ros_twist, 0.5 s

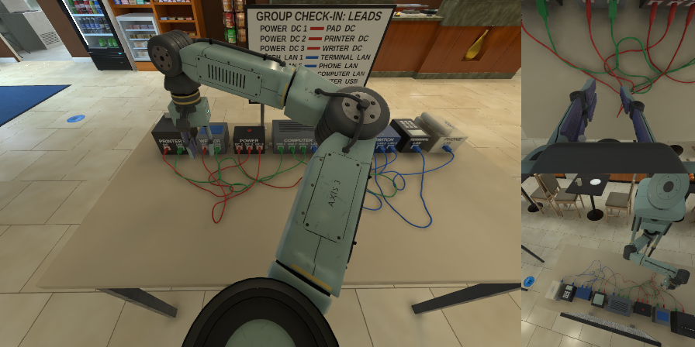R 670 172 950, 1 0 -100, 3 -100 0, 40. Base. Head 0 46. Camera 237 0 1295, 70 0 -72, 0 -100 0

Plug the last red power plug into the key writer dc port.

twist: {linear: {x: -0.106, y: -0.041, z: 0.070}, angular: {x: 0.00, y: 0.00, z: 0.00}}
gripper: {position: 0.061}
cmd_vel: {linear: {x: 0.000, y: 0.000}, angular: {z: 0.000}}
head: {pan: 0.00, tilt: 0.00}
